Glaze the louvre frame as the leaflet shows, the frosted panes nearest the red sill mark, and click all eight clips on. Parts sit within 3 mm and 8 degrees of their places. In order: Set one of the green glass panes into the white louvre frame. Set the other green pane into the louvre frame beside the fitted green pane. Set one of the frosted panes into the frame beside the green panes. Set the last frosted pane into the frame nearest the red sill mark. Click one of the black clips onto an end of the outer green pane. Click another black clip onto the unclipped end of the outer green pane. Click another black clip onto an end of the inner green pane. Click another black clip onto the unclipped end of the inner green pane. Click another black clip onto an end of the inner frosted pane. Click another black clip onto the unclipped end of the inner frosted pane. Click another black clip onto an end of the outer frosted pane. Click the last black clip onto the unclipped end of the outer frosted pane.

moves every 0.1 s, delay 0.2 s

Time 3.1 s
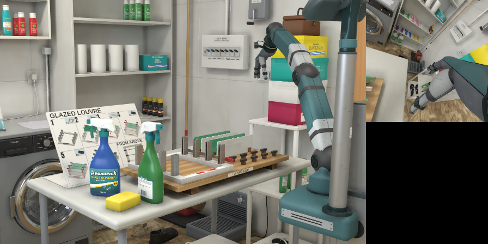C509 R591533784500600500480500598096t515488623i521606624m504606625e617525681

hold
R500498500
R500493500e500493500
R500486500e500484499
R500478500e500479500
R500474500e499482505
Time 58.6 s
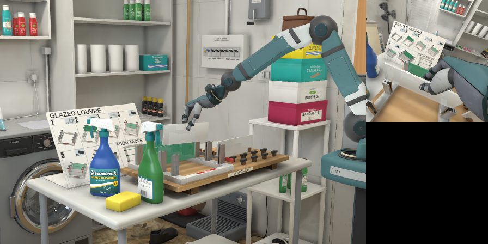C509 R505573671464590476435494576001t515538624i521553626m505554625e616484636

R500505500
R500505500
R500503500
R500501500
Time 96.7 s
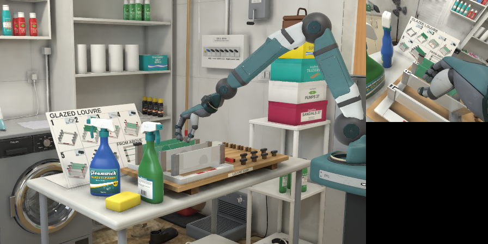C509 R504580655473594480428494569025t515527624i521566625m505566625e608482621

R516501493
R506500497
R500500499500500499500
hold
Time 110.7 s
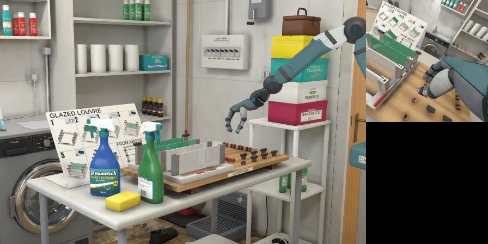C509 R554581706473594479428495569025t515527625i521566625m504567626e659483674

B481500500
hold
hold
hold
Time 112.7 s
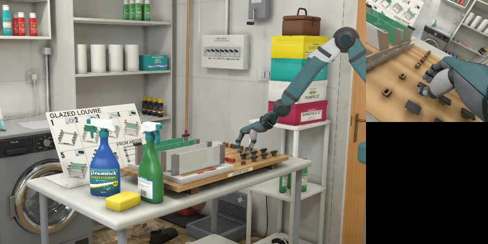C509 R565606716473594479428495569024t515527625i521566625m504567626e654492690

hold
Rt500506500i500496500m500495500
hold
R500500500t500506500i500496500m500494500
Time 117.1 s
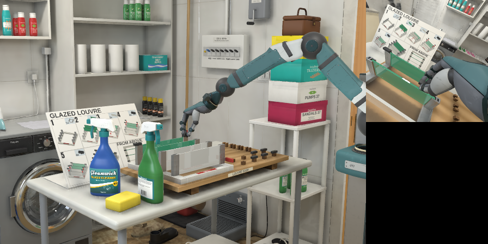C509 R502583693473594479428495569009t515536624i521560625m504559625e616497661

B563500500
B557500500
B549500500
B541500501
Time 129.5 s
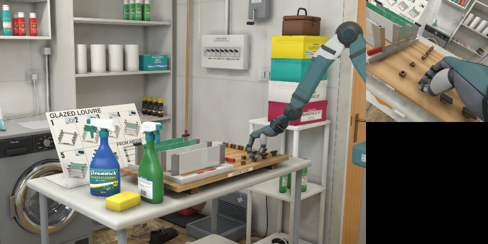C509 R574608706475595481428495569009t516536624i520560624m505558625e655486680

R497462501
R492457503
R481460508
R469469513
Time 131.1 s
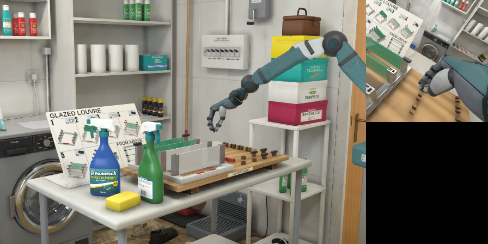C509 R534583723476595481428496569009t516536624i520560624m505558625e642495685

B504500500
B517500500
B532500499
B542500499
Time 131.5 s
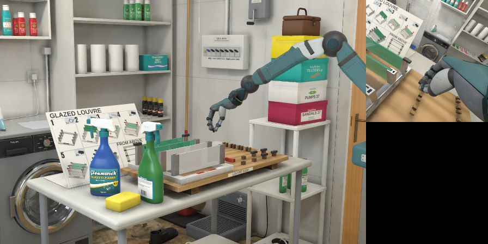C509 R533583722476595481428495569009t516536624i520560624m505558625e642495685

B542500500
B532500500
Rt500517494i500490497m500493497
hold
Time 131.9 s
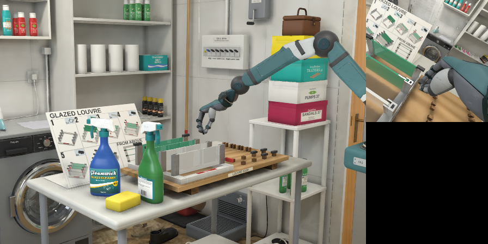C509 R521583710476595481428495569009t516536624i520560624m505558625e631495674

hold
hold
hold
hold
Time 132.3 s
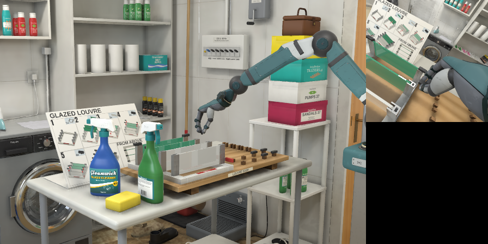C509 R520583710476595481428495569009t515536624i521560625m504558625e629495672

hold
R496501496501499500500
R493503492501497500500
R492504490501496499500
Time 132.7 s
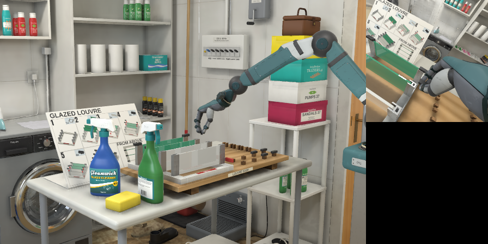C509 R520583709476595481428495569009t515536624i521560625m504558625e628495672

R492504491501496499500
R493504493501497500500
R495505495
R498503497500499500500
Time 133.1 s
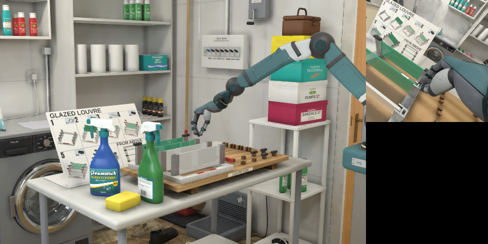C509 R516584706478596482424495565009t515536624i521560625m504558625e626497671

hold
hold
hold
R500502500
R500503500
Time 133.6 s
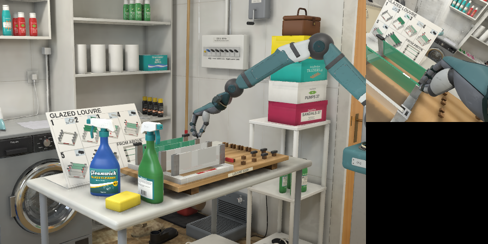C509 R516585705478596482423494564009t515536624i521560625m504558625e625497671

R500504500
R500504500
hold
hold
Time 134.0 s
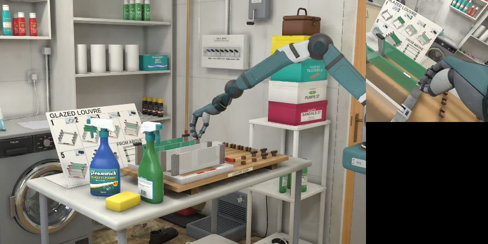C509 R516587705478596482423494564009t515536624i521560625m504558625e625498671

hold
R500502500t500522491i500487495m500491496
R500504500t501523491i500486495m500490496
R500506500
R500507500
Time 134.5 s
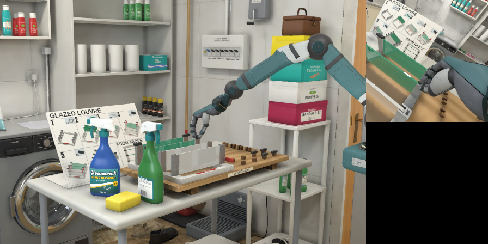C509 R516587705478596482423494564009t515536624i521560625m504558625e624498671

R500510500
R500513500
R500514500
R500514500t502525490m501491496
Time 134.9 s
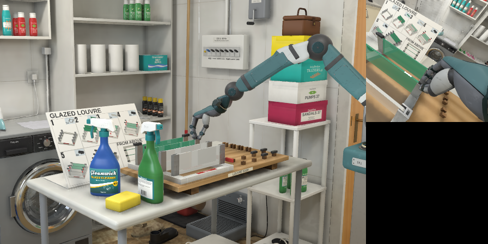C509 R516588705477596482424494564008t515536624i522559625m503558625e624498671

R500514500
R500513500
R500509500
R500504499
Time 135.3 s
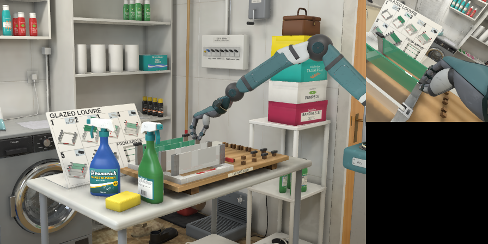C509 R516589705476596482424493564008t516536624i522559625m504557625e624499671

R500501500
R500498500
R500498500
hold
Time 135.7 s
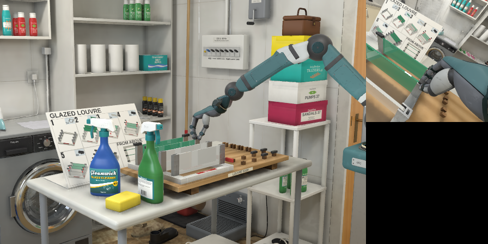C509 R516588705478596482423494564008t516536624i522560625m504558625e624498671

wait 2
Rt502519493i499490496m500493497
Rt501506498i500496499m500497499
Rt500499500i500501500m500501500
Rt500497500i500503500m500503500
Rt500496500i500505500m500505500
Rt500493500i500508500m500508499
Ri500505501m500506500
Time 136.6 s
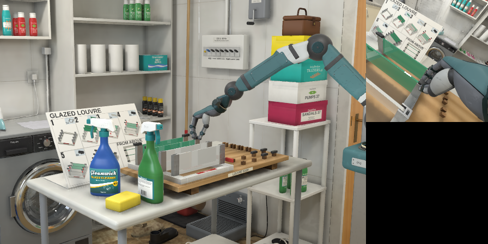C509 R516588705478596482423494564013t516533624i522561625m504560626e624498671

Rt500497500i499501500
R500499500
R500491500
R502483499m501500500
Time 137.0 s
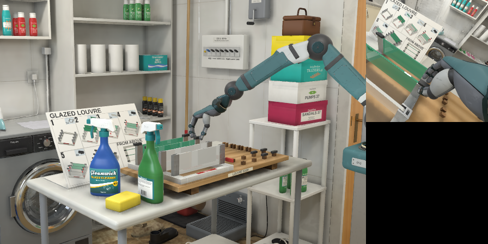C509 R516588705478596482423494564025t515527624i522568626m504567626e624498671

R509480495
R518483490499501501500
R529491483498501501500
R538498479498501501500
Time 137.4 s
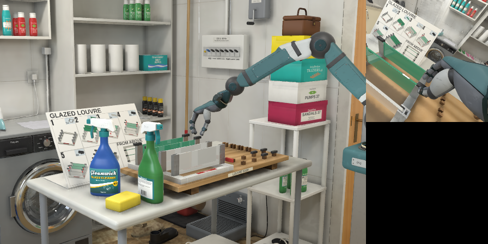C509 R517582704478596482423494564024t515527624i521566625m504567626e627496670

R540501478498501501500
R537502479498502501500
R528502484498501501500
R519502489
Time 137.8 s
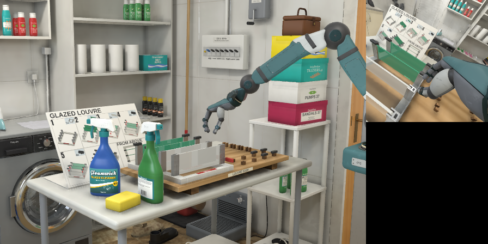C509 R531580696475595480425494566024t515527624i521566625m505567626e639487665

R509501494
hold
hold
R500500500499501500500
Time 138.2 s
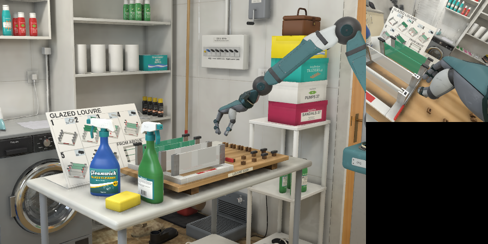C509 R540581691474594479426494566024t515527624i521566625m505567626e646483662

R500500500
R500500500500500500500
hold
B493500500
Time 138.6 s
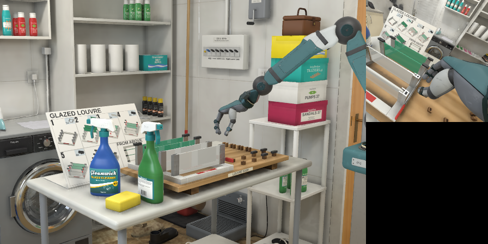C509 R540581691473594478426495567024t515527624i521566625m505567626e646483662

B480500500
B465500501
B453500501
B445500501
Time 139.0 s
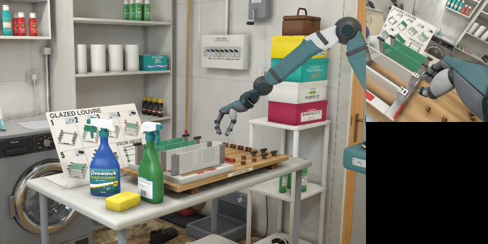C509 R542581693474594478426495567024t515527624i521566625m505567626e648484665

B439500501
B437500501
B438500501
B444500501
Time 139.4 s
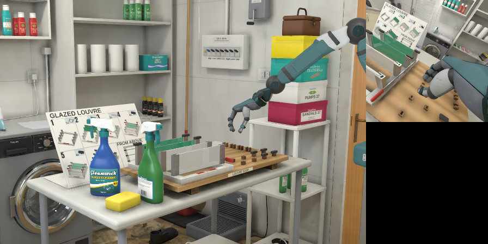C509 R558581708474594478426495567024t515527624i521566625m505567626e664483680

B454500501
B466500500
B479500500
hold
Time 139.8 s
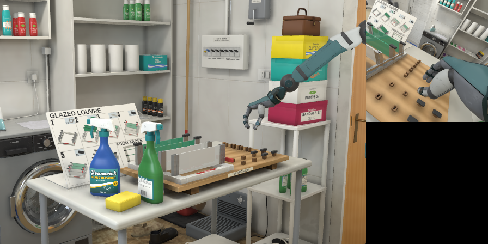C509 R575580725474594478425495566024t515527624i521566625m505567626e680483696

hold
hold
hold
hold
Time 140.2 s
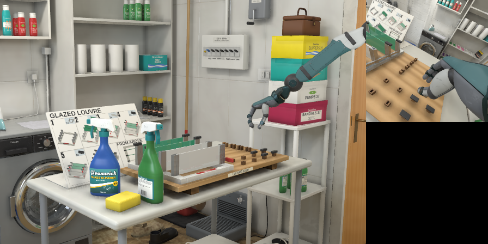C509 R578581728474594478425495566024t515527624i521566625m505567626e684483700

hold
R499510500
R499521500
R499532500
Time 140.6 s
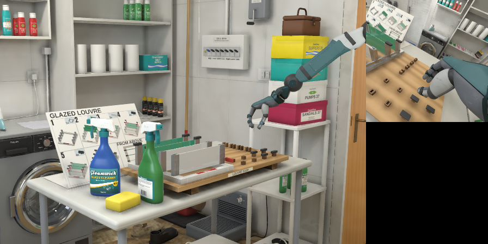C509 R578581728474594478425495566024t515527624i521566625m505567626e684483700

R499538500
R499540500499501500500
R499537500
R499528500
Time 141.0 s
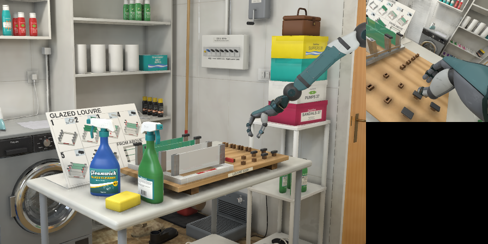C509 R578592728474594478425495566024t515527624i521566625m505567626e677487702

R500520500
R501515500
R501513500
R500508500
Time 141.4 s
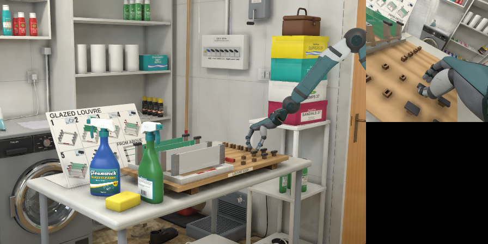C509 R577605728474594477426496567024t515527624i521566625m505567626e670492705

hold
hold
Rt500505500i500496500m500494499
hold
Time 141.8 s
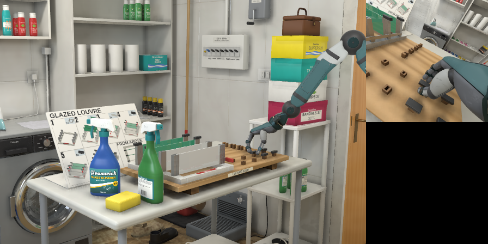C509 R577609728474594477426495567024t515527624i521566625m505567626e667494705

Rt500505500i500496500m500494500
Rt500504500i500496500m500496500
Rt500504500i500496500m500496500
Rt499504500i500496500m500495500
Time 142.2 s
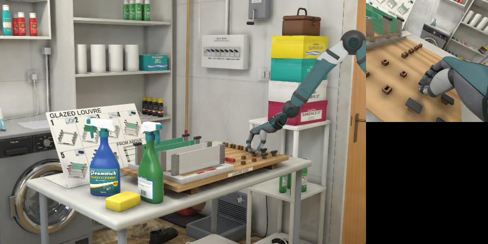C509 R577609728474594477426495567014t516532624i521562625m505561625e668494705

Rt500501500i500499500m499500500
Rt500508497i500496498m500498498
Rt501515495i500492497m500496498
Rt502519493i500489496m500494497
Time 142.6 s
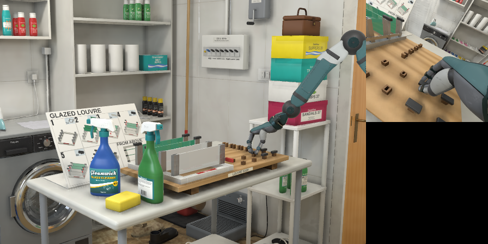C509 R577608728474594477426495567012t515533625i521560626m504559626e668493705

hold
Ri499489496m500493497
hold
hold
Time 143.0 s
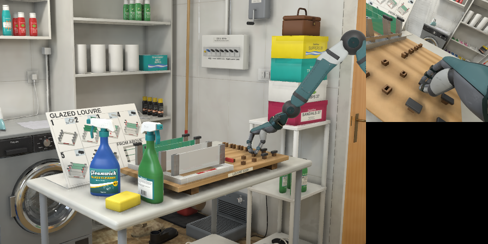C509 R577609728474594477426495567009t516535624i522560625m504559625e668494705

R500495500
R500488500
R500478500
R500470500
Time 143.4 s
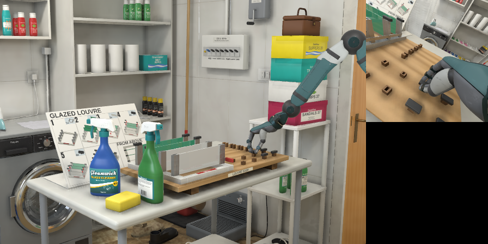C509 R577607728474594477426495567009t516535624i521560625m504559625e668493705

R498460500
R495455502
R485460505
R475470508
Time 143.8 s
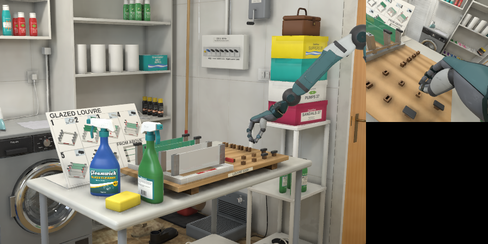C509 R577593728473594477426495567009t516535624i521560625m504559625e675488703

R473484508
R479494506
R489499503
hold
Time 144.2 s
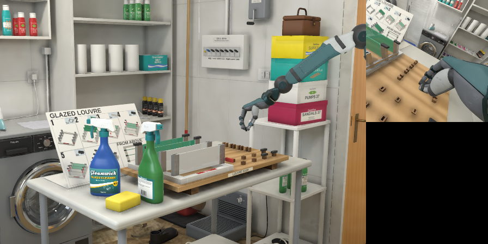C509 R568583731474594477426496567009t516535624i521560625m504559625e676488702

hold
hold
B502500500
B508500500
B517500500
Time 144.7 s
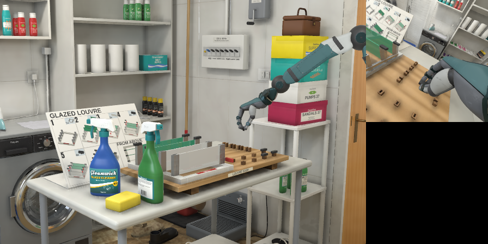C509 R566583732474594477426496567009t516535624i521560625m504559625e674489703

R499500499 B526500500
B535500499
B543500499
B551500499
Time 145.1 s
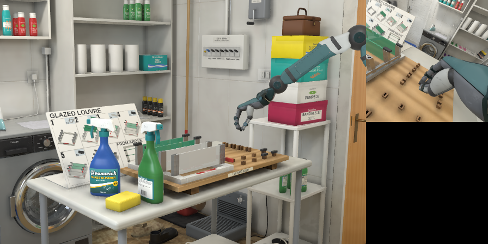C509 R561583727474594477426495567009t516535624i521560625m504559625e670489699

Rt501517494 B557500499
B562500499
B567500499
B570500499
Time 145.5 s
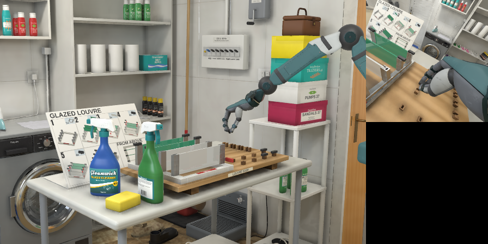C509 R547583713474594477426495567009t516535624i521560625m504559625e655489684

B572500499
B573500499
B573500499
B571500499
